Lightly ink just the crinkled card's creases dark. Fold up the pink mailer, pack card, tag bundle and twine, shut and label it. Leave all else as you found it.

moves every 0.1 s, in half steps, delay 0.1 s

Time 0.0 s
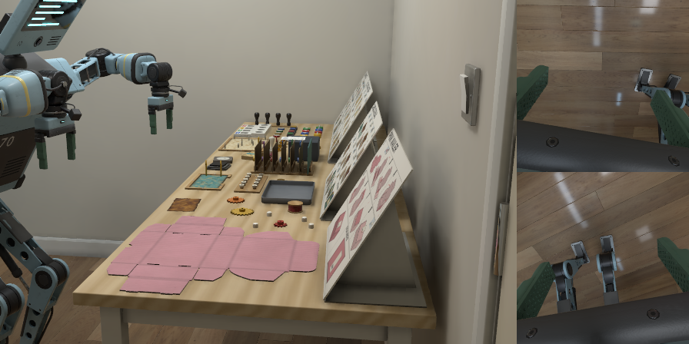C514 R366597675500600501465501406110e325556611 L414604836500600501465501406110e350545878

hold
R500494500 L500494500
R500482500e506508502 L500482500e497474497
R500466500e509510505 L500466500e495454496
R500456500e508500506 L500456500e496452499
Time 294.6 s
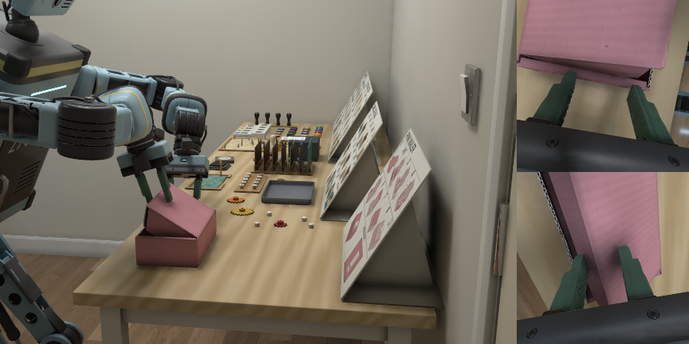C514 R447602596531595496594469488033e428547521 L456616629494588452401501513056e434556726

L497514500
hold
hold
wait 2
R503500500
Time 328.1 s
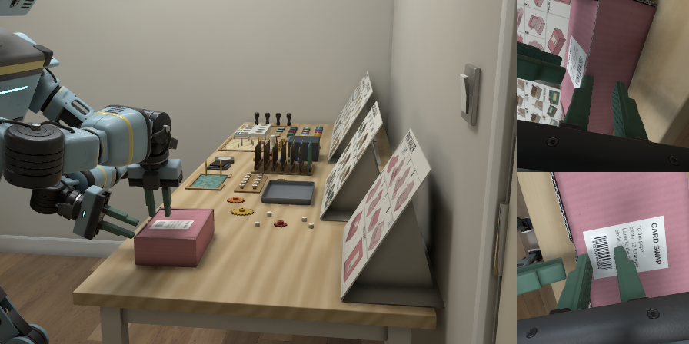C514 R446606593503597523599500488039e405556515 L432618601592537488464593505030e412591677

R490456404494502501500 L504478593502500514500e509468597
R485460403493500502530 L510476593502500514540e504464598
R475462410492500501500 L530470568502500514540
R460468419490500502500 L549468542503498518537
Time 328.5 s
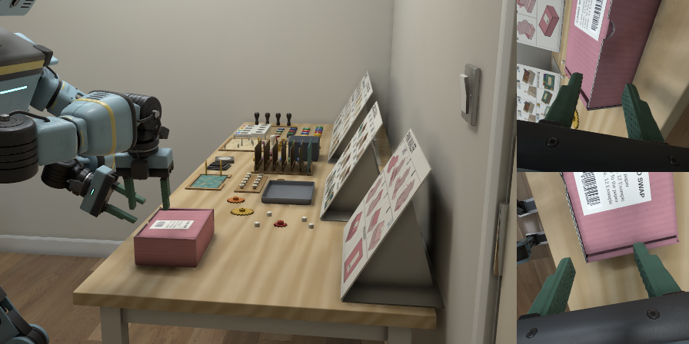C514 R443597575503598519599499487070e400551504 L433613618588546488455589506051e413586693

R445478435490500502500e461474446 L549472529506498533500
R435484447490500502500e464478453 L536474526508500547500e508456538
R425488455487500503500 L515468535509502556500
R421488457487502503500 L494466549509502559500
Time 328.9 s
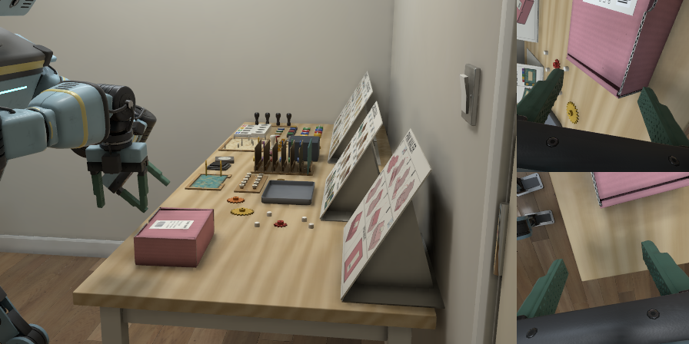C514 R430593562502599511599499487080e391546491 L442607625572569491432573509080e415576704

R420488456487502503500 L474462561508500560500
R418486455487500503500 L452458569510500562500
R424488457489500504500 L435456574510500564500
R454494474 L428454573510500567500e489450542
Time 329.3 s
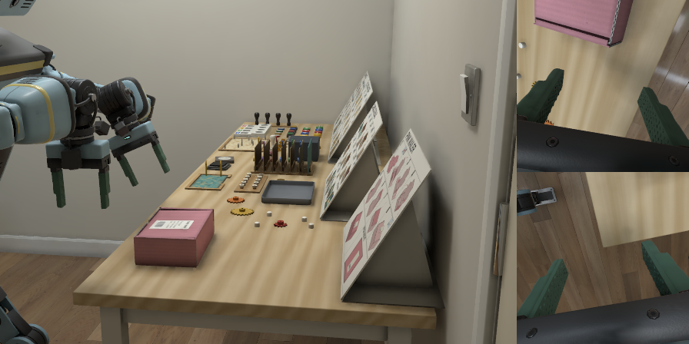C514 R411590551501600501599499487080e379544481 L433596640529596496405529513080e414563716

L433456564510500562500e491440539
R502500501499500502500 L460472537507500539500e495460522
Le500486503
L497502500
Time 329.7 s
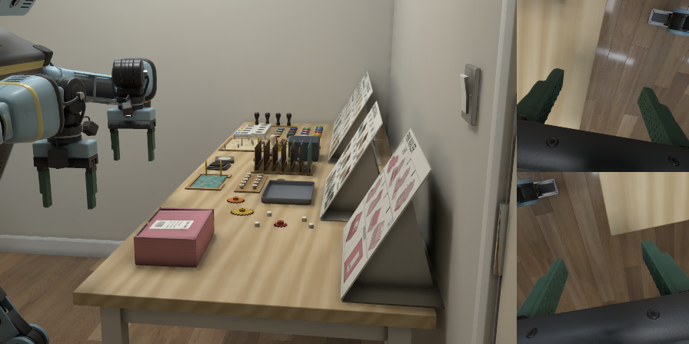C514 R409589550500600500599500486080e378543480 L423589649500600499401500514080e412555722

hold
hold
hold
hold
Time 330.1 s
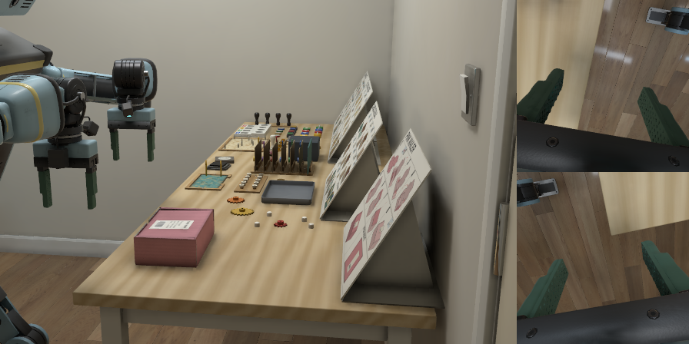C514 R409590550500600500599500486080e379543480 L423590649500600500401500514080e412555721

hold
hold
hold
hold
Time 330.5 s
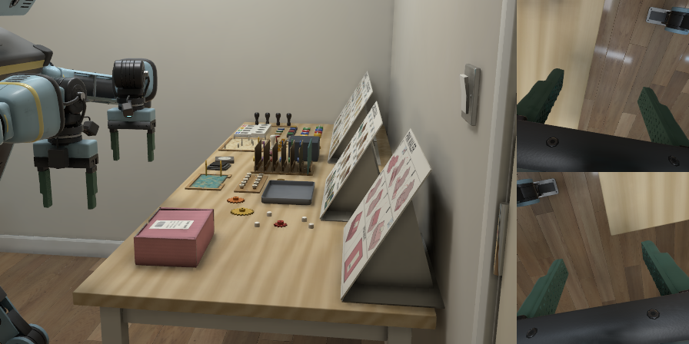C514 R409590550500600500599500486080e379543480 L423590649500600500401500514080e412555721

hold
hold
hold
hold
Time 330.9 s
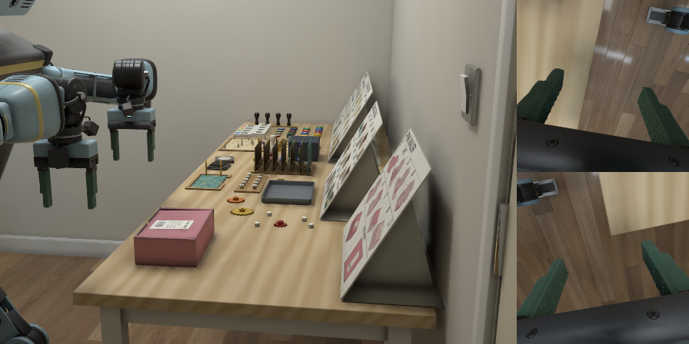C514 R409590550500600500599500486080e379543480 L423590649500600500401500514080e412555721

done
